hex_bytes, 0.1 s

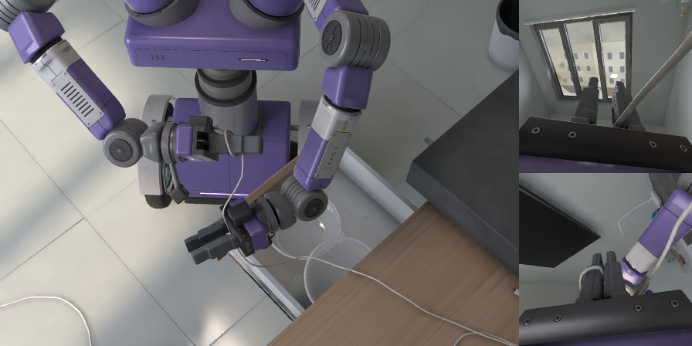R -34 980 609, 98 -13 -13, 18 90 41, 6. L -145 1149 496, -88 0 -47, 45 -28 -85, 22. Camera 1410, -2 87 49, 100 3 0

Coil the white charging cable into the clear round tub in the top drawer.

8028057FC800800800FFF800800800800800800C3E
